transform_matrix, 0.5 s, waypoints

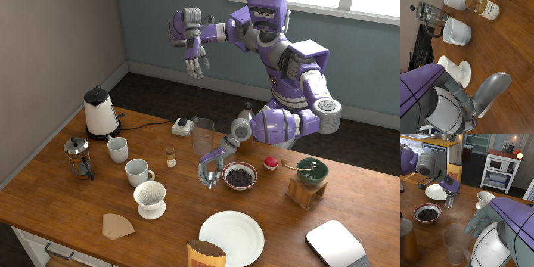R 411 -11 301, -26 34 -91, 79 61 0, 60, tips 15 9 124, 21 84 126, 4 85 126, -12 84 122. L 606 368 111, 29 48 -83, -73 67 12, 4, tips 15 -38 124, 21 -57 125, 4 -57 125, -12 -52 121. Camera 1068 1094 1121, -37 -64 -67, -86 50 -1
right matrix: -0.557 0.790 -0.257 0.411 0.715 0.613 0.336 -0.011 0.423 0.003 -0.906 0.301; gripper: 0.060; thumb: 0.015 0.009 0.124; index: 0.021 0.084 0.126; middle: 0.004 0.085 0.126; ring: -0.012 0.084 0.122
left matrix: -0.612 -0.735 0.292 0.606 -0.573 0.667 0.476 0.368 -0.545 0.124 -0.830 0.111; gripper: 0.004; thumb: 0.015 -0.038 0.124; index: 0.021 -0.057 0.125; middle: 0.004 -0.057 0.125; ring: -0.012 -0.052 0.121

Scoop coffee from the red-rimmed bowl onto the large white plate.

right matrix: -0.556 0.790 -0.257 0.411 0.715 0.613 0.337 -0.011 0.424 0.004 -0.906 0.301; thumb: 0.015 0.010 0.124; middle: 0.004 0.084 0.126
left matrix: -0.358 -0.828 0.431 0.524 -0.482 0.559 0.674 0.426 -0.800 0.033 -0.600 0.139; gripper: 0.000; thumb: 0.016 -0.052 0.118; index: 0.020 -0.047 0.121; middle: 0.004 -0.054 0.124; ring: -0.013 -0.050 0.121
